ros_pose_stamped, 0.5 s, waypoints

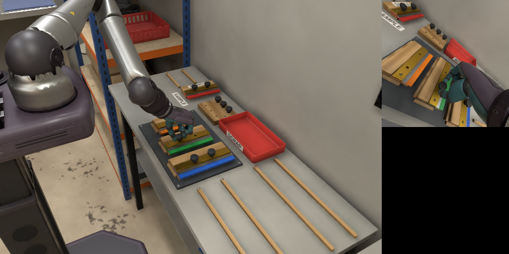R 406 -7 905, 0 0 -100, 100 0 0, 10, tips 14 28 125, 15 63 125, 6 45 69, -10 41 62, -22 41 56. Base. Camera 76 -731 1552, 36 71 -61, 89 -46 0
pose: {position: {x: 0.4064, y: -0.0075, z: 0.9051}, orientation: {x: 0.707, y: 0.708, z: 0.000, w: 0.000}}
gripper: {position: 0.0105}
thumb: {thumb_x: 0.0143, thumb_y: 0.0285, thumb_z: 0.1247}
index: {index_x: 0.0152, index_y: 0.0632, index_z: 0.1253}
middle: {middle_x: 0.0061, middle_y: 0.0448, middle_z: 0.0690}
ring: {ring_x: -0.0096, ring_y: 0.0412, ring_z: 0.0625}
little: {little_x: -0.0218, little_y: 0.0407, little_z: 0.0559}
base: {forward: 0.0000, left: 0.0000, turn_left: 0.000}

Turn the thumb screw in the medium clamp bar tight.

pose: {position: {x: 0.4064, y: -0.0065, z: 0.9053}, orientation: {x: 0.707, y: 0.708, z: 0.000, w: 0.000}}
gripper: {position: 0.0146}
thumb: {thumb_x: 0.0038, thumb_y: 0.0274, thumb_z: 0.1247}
index: {index_x: 0.0268, index_y: 0.0652, index_z: 0.1253}
middle: {middle_x: 0.0061, middle_y: 0.0447, middle_z: 0.0682}
ring: {ring_x: -0.0097, ring_y: 0.0412, ring_z: 0.0626}
little: {little_x: -0.0216, little_y: 0.0407, little_z: 0.0560}
